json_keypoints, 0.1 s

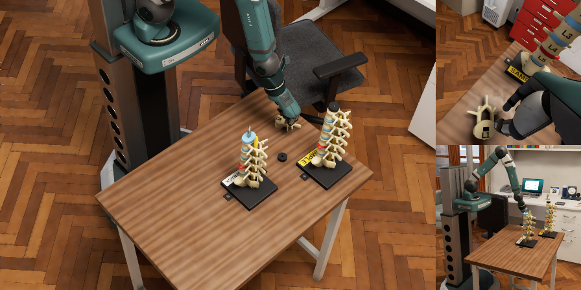R 459 182 829, -25 18 -95, 97 0 -26, 9, tips 15 30 124, 15 64 126, 7 44 74. Base. Camera 1212 -777 2183, -47 42 -78, 66 75 0
{"arm": {"points": [489.6, 160.3, 943.1, 445.1, 181.8, 832.8, 473.0, 181.8, 825.3], "thumb": [15.4, 29.7, 124.1], "index": [15.1, 63.6, 125.7], "middle": [6.6, 43.7, 74.2]}, "base": [0.0, 0.0, 0.000]}

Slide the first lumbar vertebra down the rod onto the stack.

{"arm": {"points": [454.5, 126.7, 930.7, 435.5, 182.4, 825.2, 462.4, 175.2, 820.3], "thumb": [15.1, 29.5, 124.3], "index": [14.9, 63.4, 125.7], "middle": [6.6, 43.7, 74.4]}}
